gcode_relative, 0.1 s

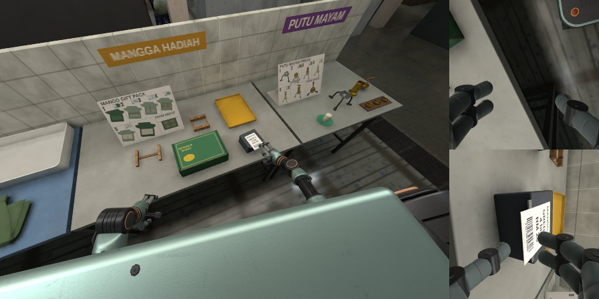R 537 -336 91, 83 24 -50, 48 13 87, 30, tips 0 -24 146, 12 23 147, -12 23 147. L 301 271 167, 29 0 -96, -91 30 -28, 69, tips 0 44 145, 12 -42 146, -12 -42 146. Base. Head -12 58. Camera 119 -14 853, 52 -11 -85, -21 -98 0

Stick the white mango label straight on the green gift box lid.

T1 G91 G1 X7.2 Y2.4 Z-2.9 A0.0 B0.0 C0.0 S30.4
T2 G91 G1 X0.0 Y0.0 Z0.0 A0.0 B0.0 C0.0 S69.8
